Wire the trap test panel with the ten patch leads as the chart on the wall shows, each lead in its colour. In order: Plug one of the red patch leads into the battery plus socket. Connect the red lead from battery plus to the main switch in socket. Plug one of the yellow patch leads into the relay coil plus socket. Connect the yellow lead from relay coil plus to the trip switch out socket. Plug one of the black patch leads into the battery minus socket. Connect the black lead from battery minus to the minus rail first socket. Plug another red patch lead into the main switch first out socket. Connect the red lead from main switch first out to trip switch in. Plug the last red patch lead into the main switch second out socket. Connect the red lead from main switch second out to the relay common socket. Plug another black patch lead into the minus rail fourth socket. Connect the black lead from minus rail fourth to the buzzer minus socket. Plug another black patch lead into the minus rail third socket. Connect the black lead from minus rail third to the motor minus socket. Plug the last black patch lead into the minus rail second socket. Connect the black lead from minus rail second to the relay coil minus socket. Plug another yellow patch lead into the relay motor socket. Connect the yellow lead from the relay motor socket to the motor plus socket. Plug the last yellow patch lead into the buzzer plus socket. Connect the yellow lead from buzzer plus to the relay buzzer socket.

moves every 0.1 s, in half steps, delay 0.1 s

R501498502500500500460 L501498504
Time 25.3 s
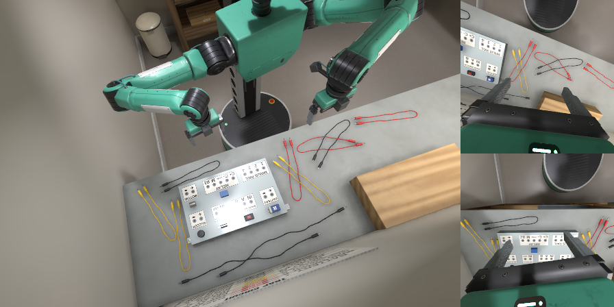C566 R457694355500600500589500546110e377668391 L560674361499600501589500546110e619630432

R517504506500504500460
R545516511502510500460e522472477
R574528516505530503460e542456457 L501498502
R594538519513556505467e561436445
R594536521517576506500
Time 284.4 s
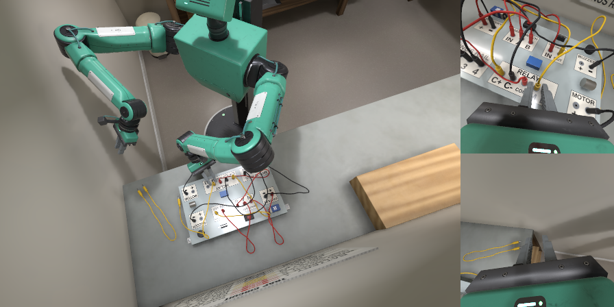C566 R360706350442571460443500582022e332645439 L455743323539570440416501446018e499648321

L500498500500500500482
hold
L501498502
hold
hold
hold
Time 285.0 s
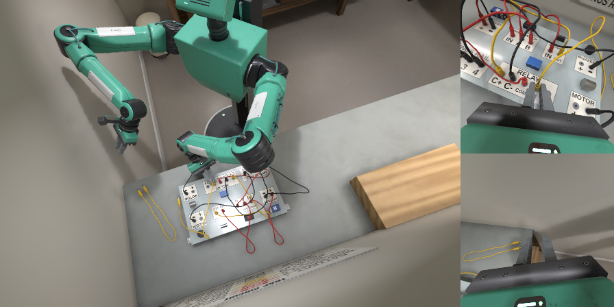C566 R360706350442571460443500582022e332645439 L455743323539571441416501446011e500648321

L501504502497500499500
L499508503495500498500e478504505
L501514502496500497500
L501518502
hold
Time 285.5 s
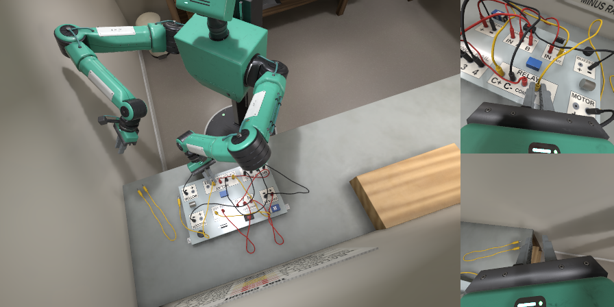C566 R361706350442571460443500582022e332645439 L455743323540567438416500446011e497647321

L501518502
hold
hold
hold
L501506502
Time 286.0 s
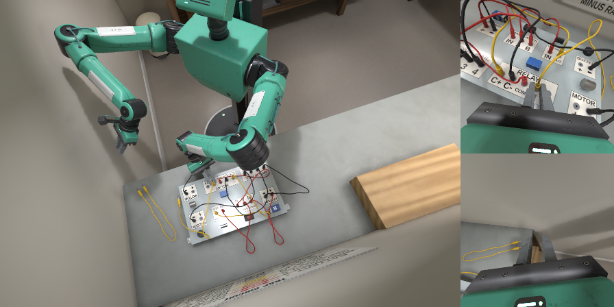C566 R361706350442571460443500582022e332645439 L455743323541567438416500446011e496648321

L501500502
L502498504
hold
hold
hold
hold
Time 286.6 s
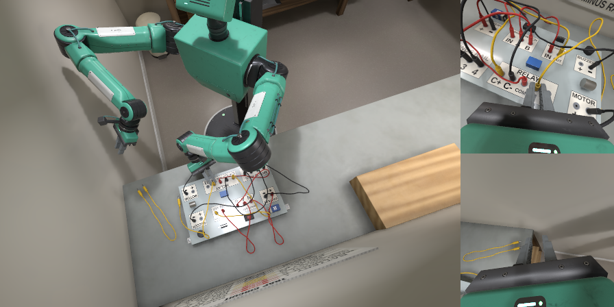C566 R360706350442571460443500582022e332645439 L455743323540568439416501446011e497647321

L502498504500500500510
L502498504500500500507
hold
hold
L497494504
L494486510
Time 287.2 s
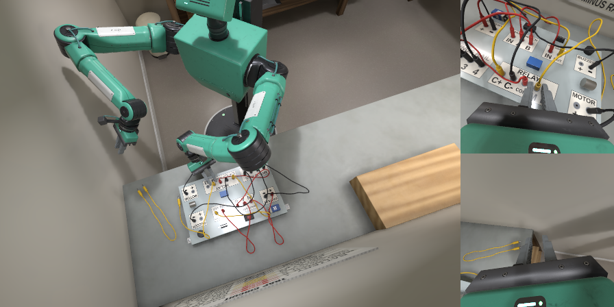C566 R360706350442571460443500582022e332645439 L455743324540568439416501446018e497647321

L489476519
L485466528
L483458529
L483454529
L484446526503500501500
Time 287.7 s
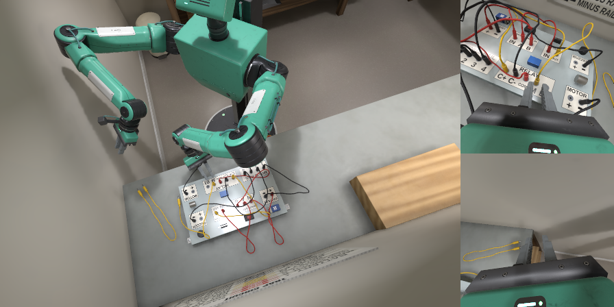C566 R360706350442571460443500582022e332645439 L452737328540568439416501446018e495644323

L484428522e509458518
L474426502518500504500e536464509
L459444476539502511500
L446470451556502517500
L438488439561504519500
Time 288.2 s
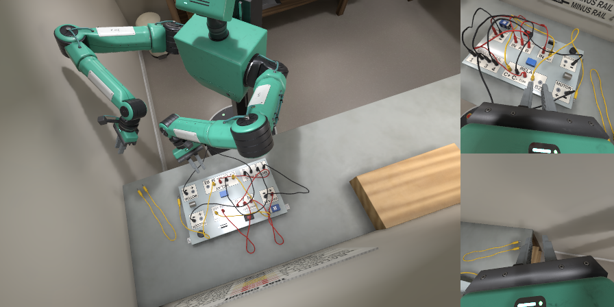C566 R360706350442571460443500582022e332645439 L444720330536578449415505447018e502636325

L432498436562506520500
L429504435560506521500
L431512439557506525500
L433522442556506527500
L440538447550506524500
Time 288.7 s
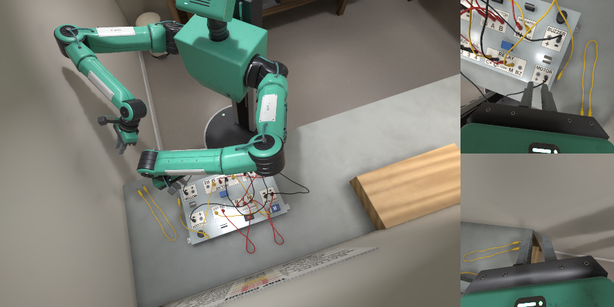C566 R360706350442571460443500582022e332645439 L426720314518598499411516457018e509652317

L448556455539506520500
L461570468528504515500
L479576481
L492568493
L497550499
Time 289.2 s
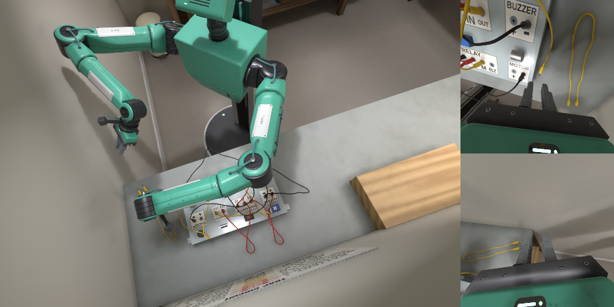C566 R360706350442571460443500582022e332645439 L414735303504595530407515466018e501671314

L500532500
L500512500
hold
hold
hold
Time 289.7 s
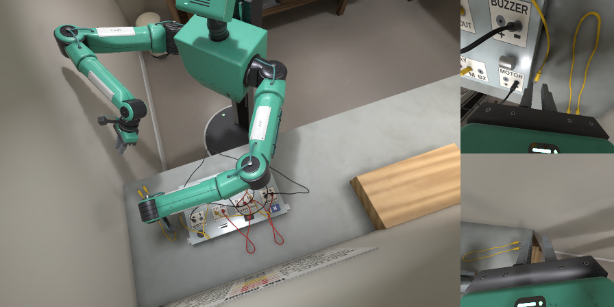C566 R360706350442571460443500582022e332645439 L413742302504596529407514466018e500674314

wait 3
R510498533 L501472502
R518498567 L502442504497500499500
R524498605 L504414503483506493500
R515498627e475496571 L504408503468514485500e477422521
R478498625e466506605 L502424508454520476500
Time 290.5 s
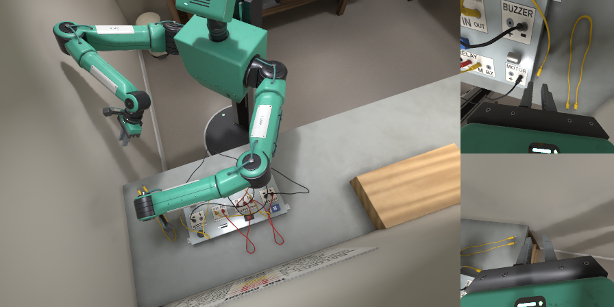C566 R364706362442571460443500582022e329645446 L413732302506597525407514467018e500668315

R438500608e459526633 L500456513445524472500
R408502576e464546637 L499510512447524471500
R401498539e475546615 L501554506455520473500
R419498516e487536581 L503578501473512482500
R444496508e494526550 L504576498
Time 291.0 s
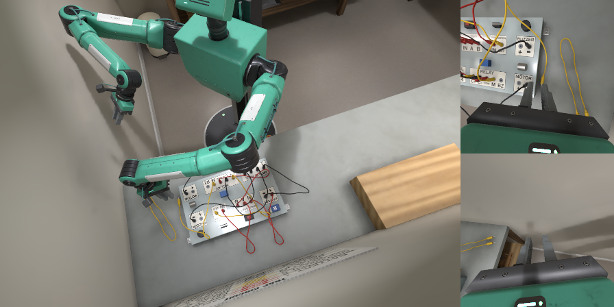C566 R347706386443571459443501582022e321652478 L413727305529593478406524477018e489653322

R473498505e499514521 L506562499
L504542503
R503496501 L502522504
hold
hold
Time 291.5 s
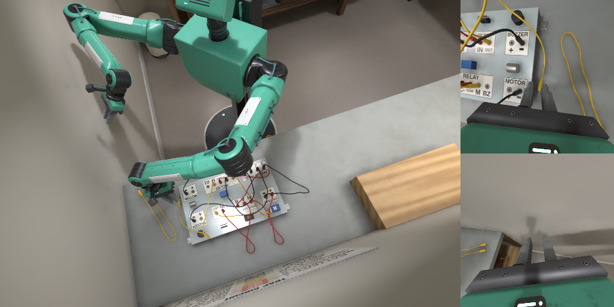C566 R339706387442571460443500582022e320655485 L414741304532591474406526478018e485660321

hold
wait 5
R504496500 L504498500
R506496499
hold
hold
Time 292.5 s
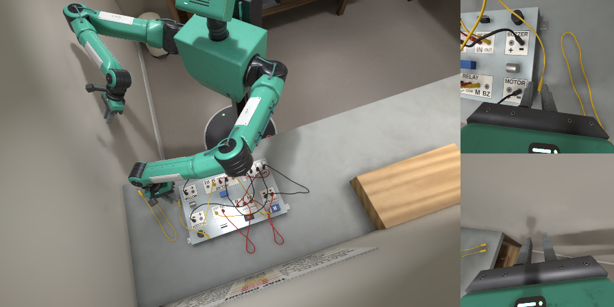C566 R340706387442571460443500582022e320655485 L414742304531591474406526478018e485660321

hold
L504512498498502501500
L504526496
L506530495497500499500
L504522496497500499500
L502510499
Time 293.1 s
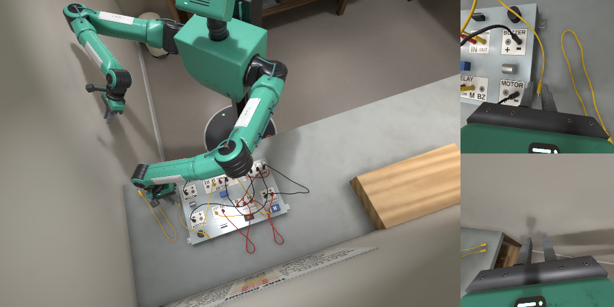C566 R340706387442571460443500582022e320655485 L414746303531591473406526478018e485662321

R503498501 L503502501
hold
hold
L503500501
L503504501
L503508501
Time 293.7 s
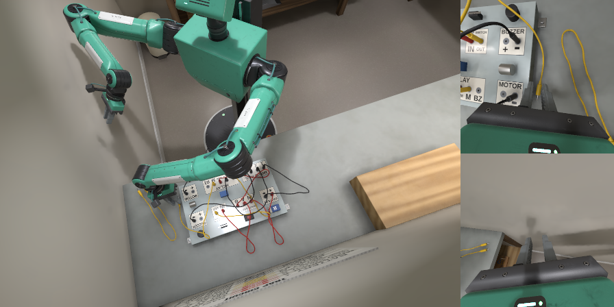C566 R340706387442571460443500582022e320655485 L414748303531591472406526478018e484663321

L503510501501500502500
L504510503
L503498501500500500497
hold
hold
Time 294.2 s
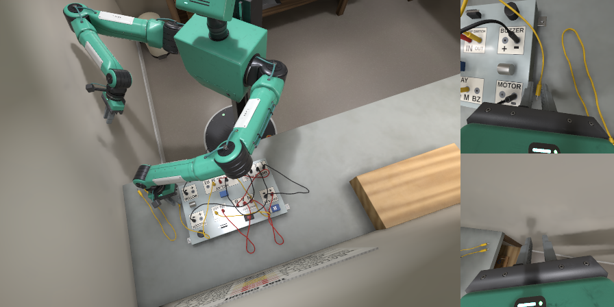C566 R340706387442571460443500582022e320655485 L414749303532591472406526478015e484664321

hold
hold
L503498501
L503498501501500502507
hold
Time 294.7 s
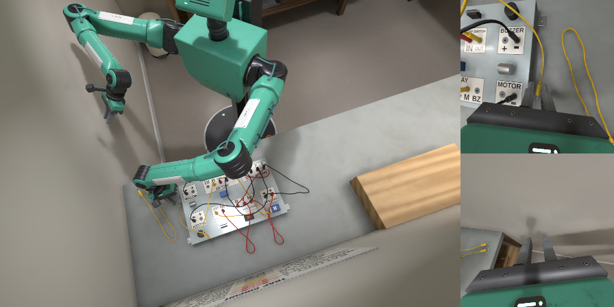C566 R340706387442571460443500582022e320655485 L414749303531591472406526478015e484664321

hold
L504500503
hold
L503488501
L503472501
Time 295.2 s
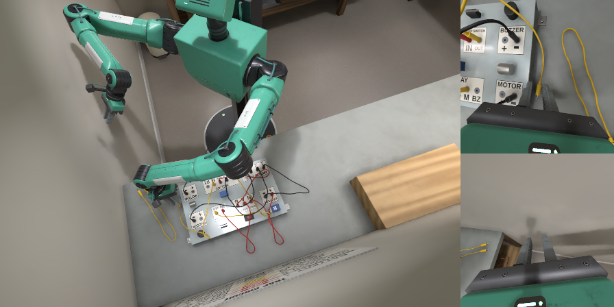C566 R340706387442571460443500582022e320655485 L414749303531591472406525478022e485664320

L503454501
L503440501
L503444501
L503460501
L504480500
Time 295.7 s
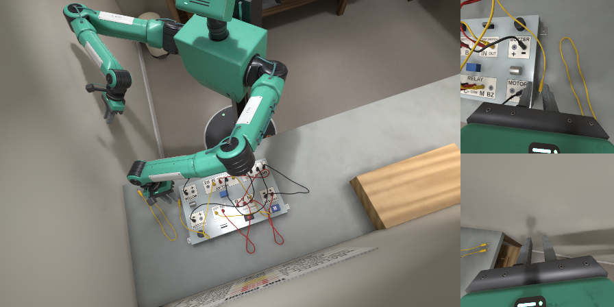C566 R340706387442571460443500582022e320655485 L414737304531591472406525478022e487658321

L503492501
hold
hold
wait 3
L505510488513496509494
L506520477528492520500
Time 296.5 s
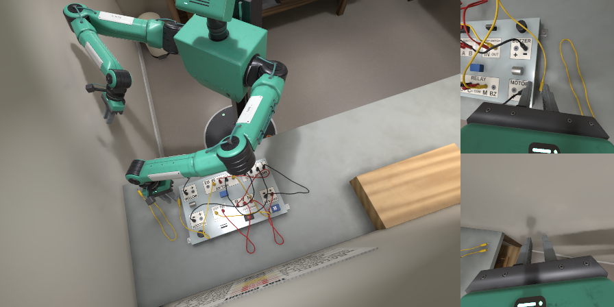C566 R340706387442571460443500582022e320655485 L414735304531591472406525478022e487657321

L509526473543486528500
L506526477550484533500
L506526477554482536500
L504524478552484532500
L505530479532490520500
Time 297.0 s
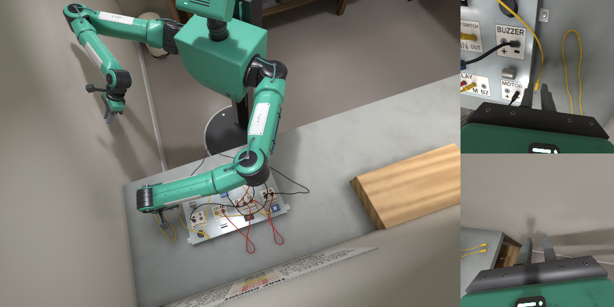C566 R340706387442571460443500582022e320655485 L415741297508599512404511473016e500670315

L504536489511496508500
L503538496
L503536501500500500500
L503532501
L502526499
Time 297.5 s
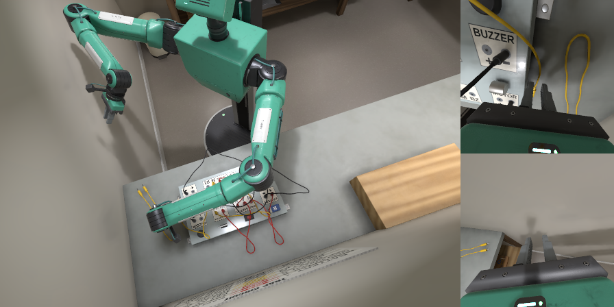C566 R340706387442571460443500582022e320655485 L415751294499596527405507470016e502680313

L503520501
L501514502
L491506500
L483500497
L477498498
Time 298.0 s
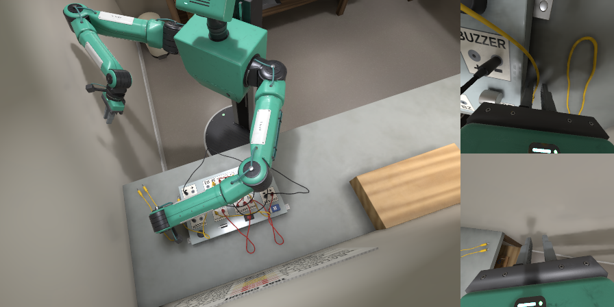C566 R340706387442571460443500582022e320655485 L415756294499596527405507470016e501682314

L479498497
L479498497
L480496497500500500506
L488488499
L496476502501502502500
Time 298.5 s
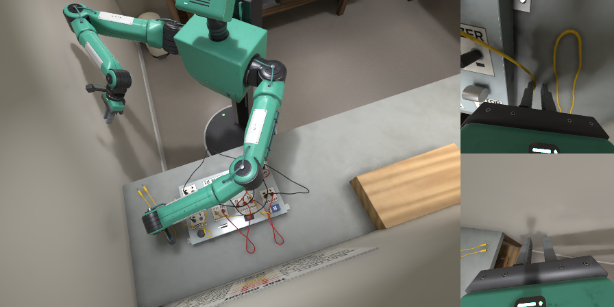C566 R340706387442571460443500582022e320655485 L408756293499596527405507470022e493683316

L501462511510508506500
L503454519519516511500
L501454524522520513500
L500458527523518515500
L500468522519512511500
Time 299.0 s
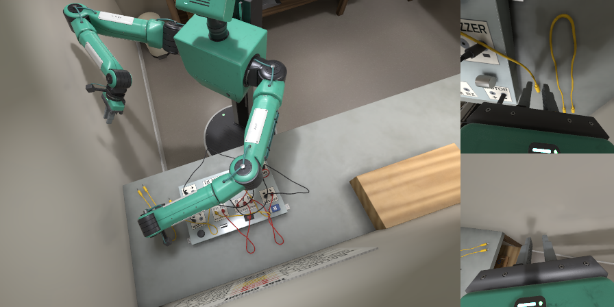C566 R340706387442571460443500582022e320655485 L407747296496593537402504480022e494682315

L502476517512508505500
hold
L503494505
hold
hold
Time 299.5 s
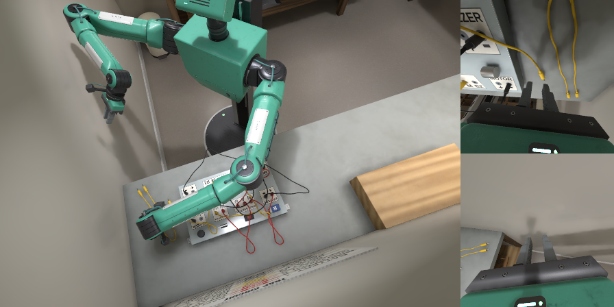C566 R340706387442571460443500582022e320655485 L407742299494588546401500487022e495683315

hold
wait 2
L497498508496486500500
L494498514492470497500
L490498516489452496500e532478493
L488496515487442497500
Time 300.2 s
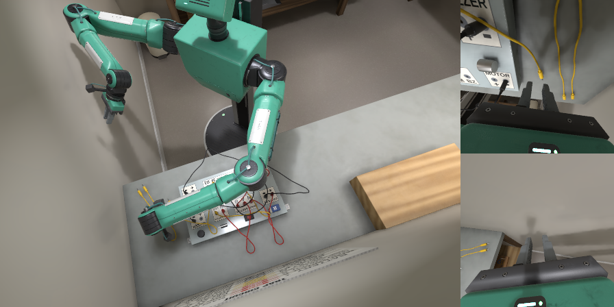C566 R340706387442571460443500582022e320655485 L406742301489590542404501473022e498682314

L491496513490452498500
L493498513496468500500
L497498508498484501500
hold
hold
